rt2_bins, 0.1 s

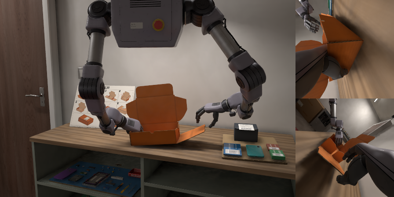R 256 -254 120, 32 35 -88, 7 92 39, 53, tips 16 13 124, 24 82 126, 5 82 126, -14 82 122, -36 83 110. L 286 126 23, 72 3 -69, -2 100 2, 4, tips 11 -41 123, 22 -61 124, 5 -61 125, -12 -60 121, -30 -58 109. Base. Camera -1231 -191 498, 97 16 -17, 16 -99 -1

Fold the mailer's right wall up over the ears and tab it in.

0 127 115 125 128 128 128 108 128 128 128 128 128 128 128 128 128 128 128 128 128 128 128 128 128 128 128 128 128 255 128 128 128 128 128 128 128 128 128 128 128 128 128 128 128 128 128 128
